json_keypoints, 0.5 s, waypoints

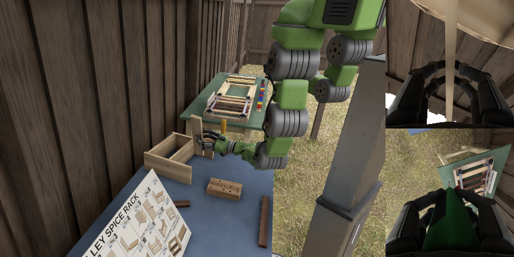R 552 -460 432, 32 -18 -93, 90 35 24, 17, tips 20 -16 144, 18 18 145, -18 18 146, -18 -18 145. L 539 110 193, 91 42 6, -37 85 -37, 8, tips 18 12 146, 18 -12 146, -18 -12 146, -18 12 146. Base. Camera -292 890 790, 68 -60 -43, -65 -76 3
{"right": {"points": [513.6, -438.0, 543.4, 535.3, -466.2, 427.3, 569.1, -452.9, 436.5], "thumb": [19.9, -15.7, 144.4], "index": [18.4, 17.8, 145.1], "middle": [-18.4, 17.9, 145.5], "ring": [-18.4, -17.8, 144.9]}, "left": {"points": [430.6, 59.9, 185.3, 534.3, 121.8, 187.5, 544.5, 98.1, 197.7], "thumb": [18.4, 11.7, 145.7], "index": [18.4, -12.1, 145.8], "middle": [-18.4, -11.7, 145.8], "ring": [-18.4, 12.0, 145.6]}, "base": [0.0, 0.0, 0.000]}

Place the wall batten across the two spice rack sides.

{"right": {"points": [513.3, -437.9, 544.4, 541.6, -463.5, 430.1, 562.3, -455.4, 435.7], "thumb": [18.5, 13.2, 127.5], "index": [18.4, -24.2, 117.1], "middle": [-18.4, -23.1, 121.4], "ring": [-18.4, 22.3, 120.9]}, "left": {"points": [424.6, 70.0, 184.7, 532.1, 124.1, 181.8, 536.2, 113.1, 198.0], "thumb": [18.4, -21.7, 124.3], "index": [18.4, 31.1, 113.8], "middle": [-18.4, 31.2, 113.2], "ring": [-18.4, -31.1, 113.7]}, "base": [0.2, -0.1, 0.000]}
